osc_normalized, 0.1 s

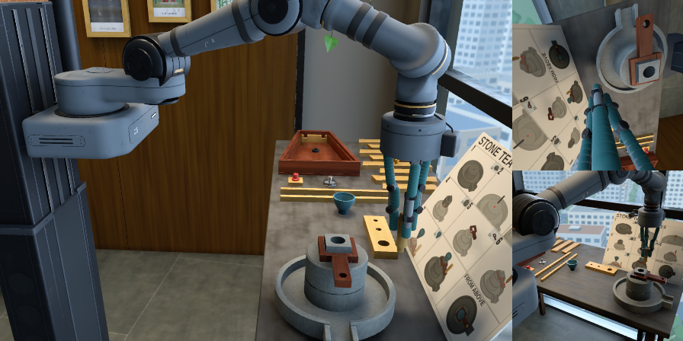R 690 -198 163, 4 0 -100, -88 -48 -3, 20. Base. Camera 480 -914 545, -7 93 -37, 100 7 0

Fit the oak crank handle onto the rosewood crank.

[-0.087, -0.081, 0.069, 0.013, -0.006, 0.001, 0.78, 0.000, 0.000, 0.000]
